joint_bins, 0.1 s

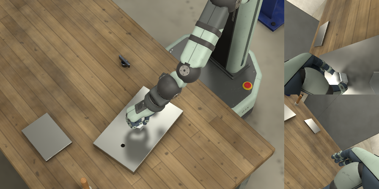R joints 156 22 69 103 74 -23 -11, 456 -92 303, 0 0 -100, 100 0 0, 81, tips 13 -10 103, 18 89 104, 3 90 105, -11 90 102. L joints 124 10 -12 73 -27 -16 -33, 655 272 45, 7 11 -99, -85 53 0, 17, tips 17 -19 104, 12 -58 106, 6 -38 52, -8 -36 47. Torso joints 671. Camera 1050 820 1353, -31 -41 -86, -76 65 -3

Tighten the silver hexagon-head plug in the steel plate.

128 128 128 128 128 128 128 255 128 128 128 128 128 128 128 128 128 128 128 128 134 126 128 132 131 128 132 74 126 128 128 128 128 128 128 128 131 128 128 130 128
